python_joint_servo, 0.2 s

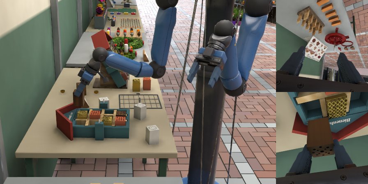R joints 40 0 115 -11 -87 20, 391 -537 175, 23 -45 -87, 89 45 0, 48. L joints -10 18 135 0 -109 0, 555 132 406, 69 -12 -71, 17 99 0, 72. Torso joints 805. Base. Camera 1655 456 797, -83 -43 -36, -47 88 2
right.servo_j([0.706, 0.003, 2.007, -0.193, -1.519, 0.354])
right.gripper.move(0.048)
left.servo_j([-0.175, 0.322, 2.357, -0.003, -1.897, 0.003])
left.gripper.move(0.072)
torso.move(0.805)
base.move(0.000, 0.000, 0.000)

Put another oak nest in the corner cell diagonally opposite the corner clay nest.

right.servo_j([0.720, -0.072, 2.024, -0.180, -1.457, 0.337])
right.gripper.move(0.038)
left.servo_j([-0.176, 0.322, 2.354, -0.004, -1.895, 0.003])
